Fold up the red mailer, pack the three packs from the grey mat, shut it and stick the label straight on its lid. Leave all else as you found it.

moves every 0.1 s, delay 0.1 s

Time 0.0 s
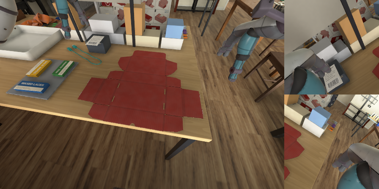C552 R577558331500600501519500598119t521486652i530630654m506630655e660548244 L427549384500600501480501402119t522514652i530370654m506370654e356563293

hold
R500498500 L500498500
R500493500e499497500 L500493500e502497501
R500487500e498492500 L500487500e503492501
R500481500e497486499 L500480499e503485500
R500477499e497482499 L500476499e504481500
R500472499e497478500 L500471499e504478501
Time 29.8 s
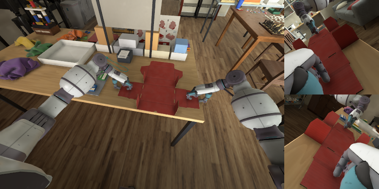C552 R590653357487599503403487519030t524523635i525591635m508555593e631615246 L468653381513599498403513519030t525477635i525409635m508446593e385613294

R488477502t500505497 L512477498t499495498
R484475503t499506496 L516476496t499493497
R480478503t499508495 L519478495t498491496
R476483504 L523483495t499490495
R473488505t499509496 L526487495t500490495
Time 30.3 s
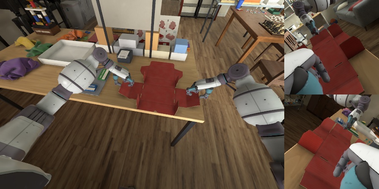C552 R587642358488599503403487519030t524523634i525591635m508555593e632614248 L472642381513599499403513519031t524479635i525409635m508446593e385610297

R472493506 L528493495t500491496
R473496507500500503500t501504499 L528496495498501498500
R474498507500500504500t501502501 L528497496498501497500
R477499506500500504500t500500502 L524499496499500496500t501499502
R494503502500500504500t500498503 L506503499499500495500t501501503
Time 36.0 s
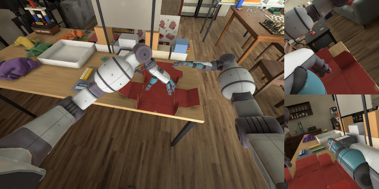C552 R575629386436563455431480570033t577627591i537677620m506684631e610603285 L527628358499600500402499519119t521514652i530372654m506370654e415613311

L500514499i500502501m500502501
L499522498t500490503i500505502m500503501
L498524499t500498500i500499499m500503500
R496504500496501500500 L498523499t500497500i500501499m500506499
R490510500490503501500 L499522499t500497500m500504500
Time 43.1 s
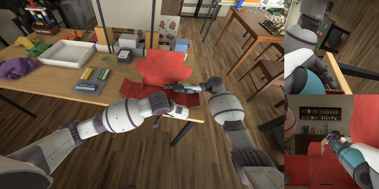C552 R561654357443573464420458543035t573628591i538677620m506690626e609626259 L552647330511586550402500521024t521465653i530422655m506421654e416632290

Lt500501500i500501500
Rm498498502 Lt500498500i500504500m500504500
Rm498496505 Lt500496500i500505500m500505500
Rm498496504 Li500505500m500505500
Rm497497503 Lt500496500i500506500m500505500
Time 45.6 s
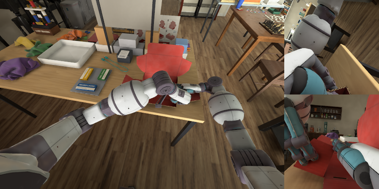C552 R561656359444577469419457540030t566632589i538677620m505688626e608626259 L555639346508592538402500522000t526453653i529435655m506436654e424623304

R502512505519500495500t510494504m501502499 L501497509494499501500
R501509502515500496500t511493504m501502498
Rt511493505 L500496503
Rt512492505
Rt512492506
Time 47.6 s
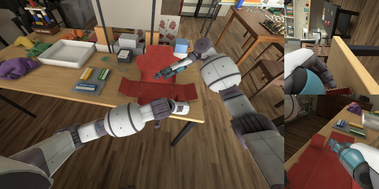C552 R554629375497596471401501515035t573628592i538677620m506689626e608603286 L555644342512564576401500515023t522464653i530421654m506421654e417635285

Rt501500500 L501501498504500500500
Rt502500500
Rt501500500
hold
hold
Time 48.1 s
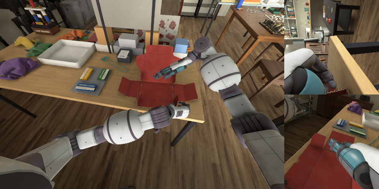C552 R553629375497596471401501515036t574627592i538677620m506689626e608603286 L555644341512557581401500515022t521463653i530421654m506421654e415637281

Rt498501500
R500500499 L499499499
hold
Rt501500500
hold
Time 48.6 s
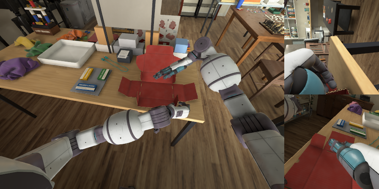C552 R553629375497596471401501515035t574627592i538677620m506689626e608603286 L555644341512557581401500515022t521463653i530421654m506421654e415637281

Rt498501500
Rt498501500
Rt504497501i499497503m500499501
Rt523472518i497486515m500489510
Rt522436541i495475523m499471521
Rt490404555i494465525m499456523
Rt435392543i495467519m499463516
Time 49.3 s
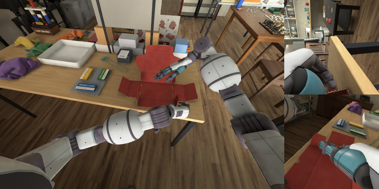C552 R553629375497596471401501515050t596599610i535663634m506676638e608603286 L554644341512557581401500515022t521463653i530421654m506421654e415637281

Rt433423520m500471507
Rt455464503i499490504
Rt485483496
R499500500t490492497
R496510497500499501500 L499501500t500499500m500499500
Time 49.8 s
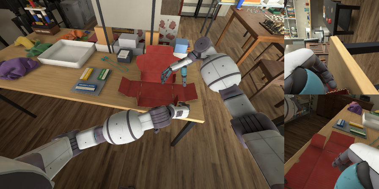C552 R553629375497596471401501515119t528491654i530629654m506631654e608603286 L554644341512557581401500515022t521463653i530421654m506421654e415637281

R492523493500499503500 L498503499500499500500t500495499i500503499m500501500
R490534491500498503500t499500500 L498505499500498500500t500498500i500502500
R491534491500498503500 L498504499500498500500t500499500i500501500m500499500
R493530494 L498504499500498500500t501493498i500504499m500502499
R496526495 L498504498t500500501i500501500m500501500
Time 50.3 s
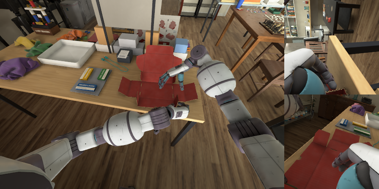C552 R550640372494596471401498513119t521486652i530629653m506630654e606609283 L554645341510557581401500513018t521461653i530422654m506421654e415638279

R498523498501500501500 L499503498500499500500t500498501i500503501m500504501
R500522498 Lt499499501
R500516499 L500501500t500495500i500504500m500504500
Rm499500501 Lt500495500i500506500m500505500
R500511499 L500498503499500500500t500495500i500506500m500505500
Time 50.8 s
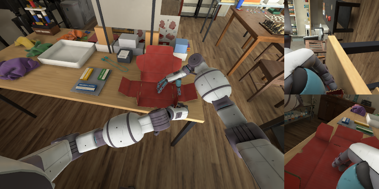C552 R549649371491596473401494512119t522486652i530629653m507631653e604613281 L553647340509557581401500511010t522456653i530427655m506425655e415639278

Rm498500502 L500492507497500500500t500496500i500506500m500505500
L501488510496500500500t500495500i500501500m500505500
L501488511495500501500t499500500m500505500
Rm497500502 L501489512494499501500t500493498i500507498m500502499
L501488514493499501500t501483493i500514495m500504497
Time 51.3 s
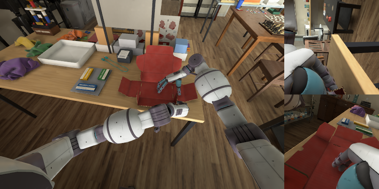C552 R549649372490596473401493512119t522486652i530629654m507630654e604613280 L553643342509561579401500512000t522452654i530431655m506432655e416637282

L502489514491500501500t502474489i499519492m500506495
Rt499501500m497500502 L502489515491500501500m501507496
Rm496500502 L501492513493500501500
L500495509
Rt499500499
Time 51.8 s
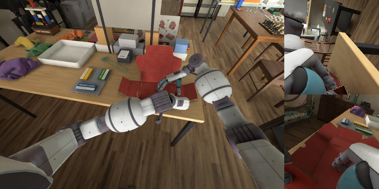C552 R549649372490596474401493512119t522487652i530629653m507631655e604613280 L554639347508571569401500511000t523450653i529433655m506432654e420633291

Rt499498499
Rt499496498m497499501
Rt499493497
Rm497499500
hold
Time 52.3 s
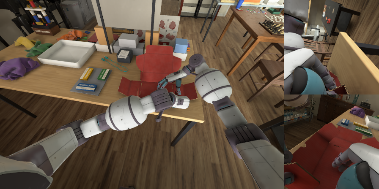C552 R549649372489596474401492512119t521483650i530629653m506631655e604613280 L554639347508572569401500511000t523450653i529433655m506432654e420632292

Rt499496499
L500498505499500500500
Rt500498499 L501495510495499500500
Rt500501499 L501493515491499501500
Rt501501500 L502493517490500501500
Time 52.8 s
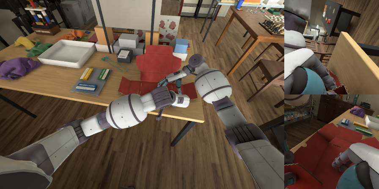C552 R549649372489596474401492512119t520480649i530629653m505631654e604613280 L554638349507576565401500511000t523450653i529433655m506432654e421632293

Rt501498500m498498502 L502493518490500501500
Rt501498500 L501495518490500501500
Rt502501500m499497502 L501496519489500502500
Rt502502500m500496502 L501498520489500502500
Rm501495502 L501500520490499501500
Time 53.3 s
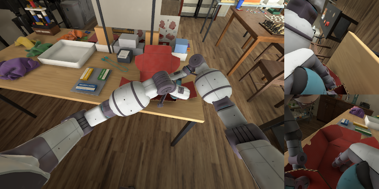C552 R549649372489596474401492513119t520479648i530629653m503633654e604613280 L555637355505587549401500511000t523450653i529433655m507432654e425626301

Rt501501500m502494502 L501502520490499501500t500476490
L501505520490500501500
Rt501501501m503493503 L501507520490500502500
L500509518492500502500
hold
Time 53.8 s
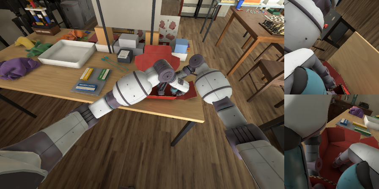C552 R549649372489596474401492514119t521480648i530629653m504633654e605613280 L556637361504594533401500511000t522450653i529433655m507432654e430622308

Rm503492502
L499507504500499500500
Rm503491502
R500510497m503491502
Rt500502501m502491502 L499505499505499500500
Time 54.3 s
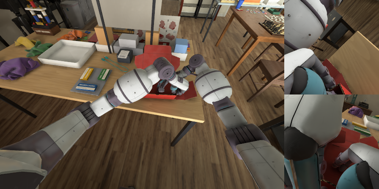C552 R549649372488596474401492514119t521480648i530629653m506632654e605613280 L556637363504595530401501510000t522450653i529433655m507432654e432621309

Rm502490502 L499503493511497500500
L499502487516497500500
Rt499502500 L499502485518497499500
Rm501490502 L499503484518499499500
Rt499502501 L499504484517500499500
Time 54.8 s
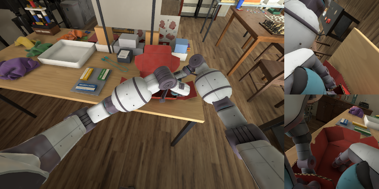C552 R549649372489596474401492514119t521480648i530629653m507631654e605613280 L555636358503587549400500506000t522450653i529433655m507432654e428624304

Rt499502501m500490502 L499506483516500499500
R501509497 L499507483515500499500
R502494500496497495500 L499505487510500499500
R504473504495495496500m499490503e501479519 L500503494
R504453509495495497500t500503502 L500501499501500500500
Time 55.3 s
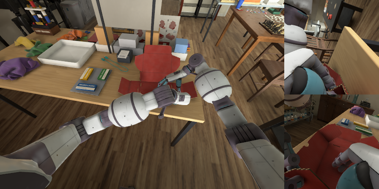C552 R549647371491595472401494512119t521481648i530629653m507624656e604613280 L555638351504573568400500507000t522450653i529433655m506432653e423631295

R505444510495497498500t501504503m499505499 L500501500
R508459506495501500500t501504503m500508498 L499502495500501500500
R515478504495506503500m500507498 L499502490499503500500
R521495503494509506500 L498502487499504500500
R522499503494510507500 L498501487499504500500
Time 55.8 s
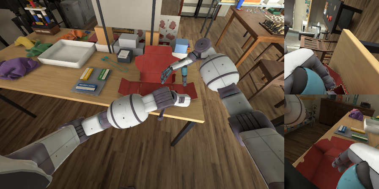C552 R554629374489593465401493514119t522486652i530630653m506629655e606603288 L555638349506573568400500509000t522450653i529433655m506432654e422631293

R522498503494511506500m500501500 L498501487500504500500
R520498502495511506500 L498501486500504500500
R521498502495510506500 L498501486499505500500
R521499501495510506500 L498501486499505500500
R515499501496507504500 L499501490
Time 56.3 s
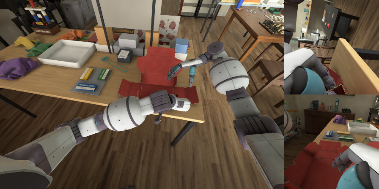C552 R564627376472587459406485532119t522486652i530630653m506630655e610604285 L554638342512573568401500517000t522450653i529433655m506432654e417631292

R507501500498504502500
hold
hold
hold
R500500501
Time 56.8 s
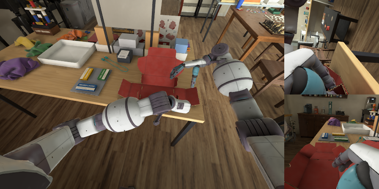C552 R566627376467585459409483537119t522486652i530630653m506630655e611605283 L554638340513573567402500518000t522450653i529433655m506432654e416630292

hold
Rt511506502i501505498m500502500
Rt548535500i502519491m500514498
Rt572572482i505535479m500533491
Rt558600457i506539471m500545481
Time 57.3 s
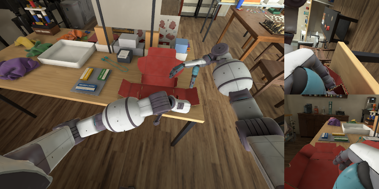C552 R566627376467585459409483537115t556507654i531643648m506640654e611604283 L554638340513573567402500518000t522450653i529433655m506432654e416630292

Rt506603443i505525478m500537479
Rt475572458m500523482
Rt479532479i501505494m500511489
Rt489510494
Rt493504499
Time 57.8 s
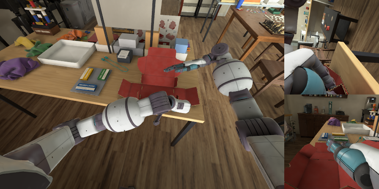C552 R566627376467585459409483537037t578625593i537676620m506688627e611604283 L554638340513573567402500518000t522450653i529433655m506432654e416630292

R500505498497502502500
R500512496493506506500t498501500
R499518495489509509500t501500500
R499520495488509510500
R498521497488509509500
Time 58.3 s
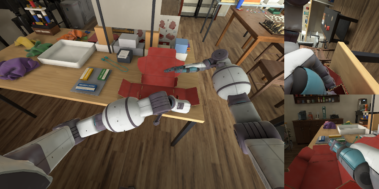C552 R565631374457577453414480547036t575627592i537678619m506689626e610607281 L554638340513573567402500518000t522450653i529433655m506432654e416630292

R498523498488509508500t498501500
R497527502487508506500
R496532507485506504500
R495528504488503502500t501500500 L500501502499499501500
R496519496 L500501504498497501500
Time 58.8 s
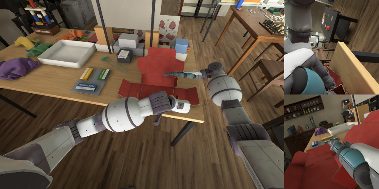C552 R563643375442559444423484562035t574628592i537678619m506689626e605612281 L554638340513573567402500518000t522450653i529433655m506432654e416630292

R498511488503498499500t498501500 L501501505497497501500
R499507484508498499500t496502500 L501501505497498500500
R499508483511497500500e510514477 L501501507497499500500
R497510482513497501500 L501501507497499501500
R496511483513496501500t500500501 L501501507497500501500
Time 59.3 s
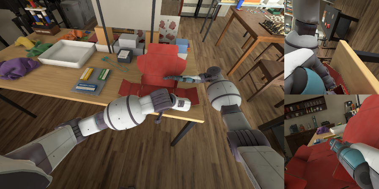C552 R563647370444565449421477558035t572628592i537678619m507691624e605616276 L554638342510576565401500515000t522450653i529433655m506432654e418630294

R495511482510496502500t501499500 L501501508497500501500
R495511483507495502500t501499500m499498503 L501501507
R495511484506495503500t497501500
R496512485505494503500t493503500m498498503
R497512485504494503500t498501500
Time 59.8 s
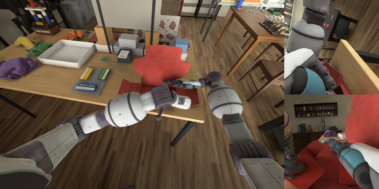C552 R560651362444572459419464546036t573628592i537678619m507690625e607622266 L554637343510578562401500515000t522450653i529433655m506432654e420629296

R498513487502495502500m498499501
R498515490m499498502
R499515493
R499513495497499500500
Rm498496505
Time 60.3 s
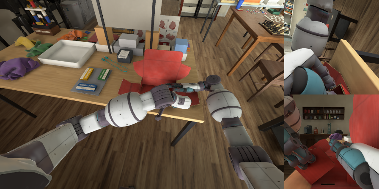C552 R560654358444573461418459540036t572628592i537678619m507692623e607625263 L554637343509578562401500515000t522450653i529433655m506432654e420629296

Rm498495505
Rm498495506
R499511497m497495506 L501503505499500500500
Rm497495506 L501503510494500501500
L502503515490500502500
L503503519488499502500
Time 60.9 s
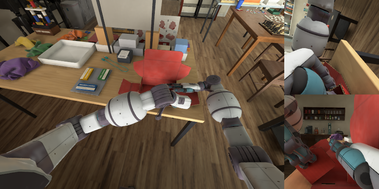C552 R560654358444573461418458539036t573628592i537678619m507691624e607625263 L555637344510580560401500515000t522450653i529433655m506432654e420629297

Rm498495506 L503505519488499502500
L502506519489500503500
L502507518491500502500
L502507513494500501500
hold
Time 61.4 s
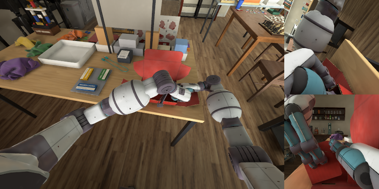C552 R560654358444573461418458539035t573628592i537678619m506690626e607625263 L556637350507590544401500515000t521450653i529434654m506431654e425624304

L500506505
hold
Rm497496505
L500507507500500501500
L501508510499499501500
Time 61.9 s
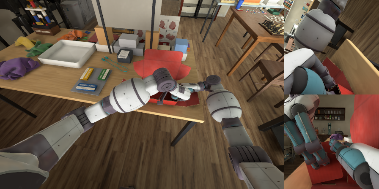C552 R560654358444573461418458539035t573628592i537678619m506690625e607625263 L556637351507591541401501515000t521450653i529434654m506431654e425624305

R500513501499500499500 L502509512498499501500
R501516505506500498500 L502510512498500501500
R502517507511500497500 L501509510t502475490i500516494m500508496
R503517509512500496500
R503517510512500496500
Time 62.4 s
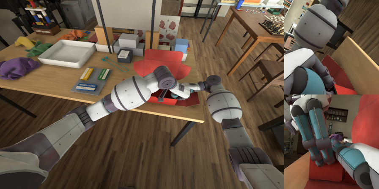C552 R560656361446580473417455532035t573628592i537678619m506689626e607626262 L556639354506592538401500515000t520450653i529433655m506431655e427623306

R503517510512500497500 L500506504
R503516507508500498500m498496504
R501515503
Rm498498502 Lt505476490
Rt502497504m498499501
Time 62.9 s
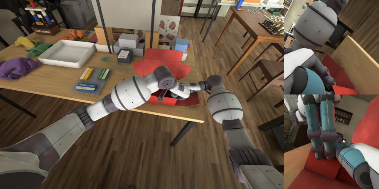C552 R562658365448585487416452524032t571630589i537678619m506687629e607626261 L556639354506592539401500515000t519450653i529433655m506430655e427623306

Rm498500500
Rt503496505 Lt503484494i500511496m500506497
Rm498500500 Lt501496499i500503499m500501499
Rt503495506 Lt500501500i500499500m500499500
Rt503495506
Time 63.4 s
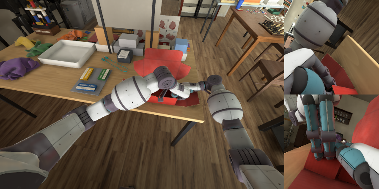C552 R562658365448584486416452525033t571630590i537678619m506689626e607626261 L556640354506592539401500515000t519450653i530432655m506429655e427623306

Rt504495506 Lt500501500
Rt503496506 Li500500499m500499500
Rt503496505m498499502 Lt501504500i500497500m500497500
Rt503496505 Lt501507500i500491500m500493499
Rt503495506m498499502 Lt502506500i500492499m500495499
